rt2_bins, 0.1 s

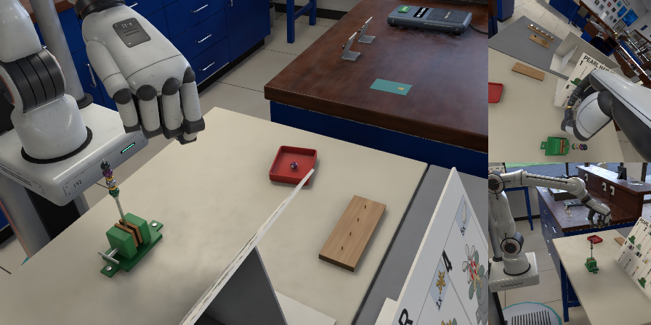R 576 -81 212, 1 0 -100, 97 -25 1, 0, tips 25 50 154, 26 79 156, 9 64 89, -14 60 80, -31 59 73. Camera 992 -451 579, -49 62 -61, 82 57 -8

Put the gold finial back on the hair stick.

0 116 116 129 128 128 128 255 128 128 128 128 128 128 128 128 128 128 128 128 128 128 128
